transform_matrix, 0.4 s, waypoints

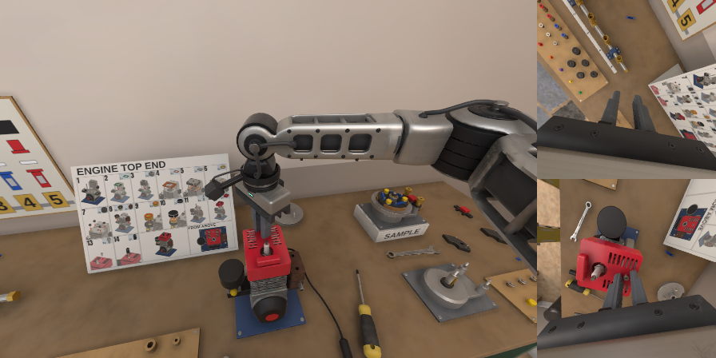R 431 -48 212, 1 -1 -100, 86 51 0, 15. L 415 512 316, 23 18 -96, 70 -72 3, 24. Base. Camera 128 -14 542, 82 -13 -55, -16 -99 0
right matrix: -0.514 0.858 0.005 0.431 0.858 0.514 -0.006 -0.048 -0.008 0.002 -1.000 0.212; gripper: 0.015
left matrix: 0.679 0.697 0.228 0.415 0.673 -0.716 0.184 0.512 0.292 0.029 -0.956 0.316; gripper: 0.024
base: 0.000 0.000 0.000

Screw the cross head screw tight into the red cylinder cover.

right matrix: -0.990 0.139 0.007 0.430 0.139 0.990 0.003 -0.048 -0.006 0.003 -1.000 0.213
left matrix: 0.679 0.697 0.228 0.415 0.673 -0.716 0.184 0.513 0.291 0.029 -0.956 0.316
